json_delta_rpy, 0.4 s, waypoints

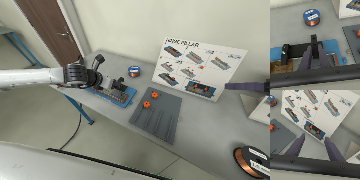R 486 -346 1064, 69 17 -71, 25 -97 1, 68. L 510 203 953, 67 -18 -72, -27 -96 0, 21. Base. Head 12 48. Camera 147 16 1327, 66 13 -74, 20 -98 0

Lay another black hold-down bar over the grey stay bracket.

{"right": {"position": {"x": -0.4, "y": -0.4, "z": -0.1}, "rotation": {"roll": 0.1, "pitch": 0.3, "yaw": 0.6}}, "left": {"position": {"x": -0.4, "y": -0.1, "z": -9.9}, "rotation": {"roll": 0.0, "pitch": -0.3, "yaw": 0.0}, "grip": 0.00}, "base": {"forward": 0.0, "left": 0.0, "turn_left": -0.1}, "head": {"pan": -0.1, "tilt": 0.0}}
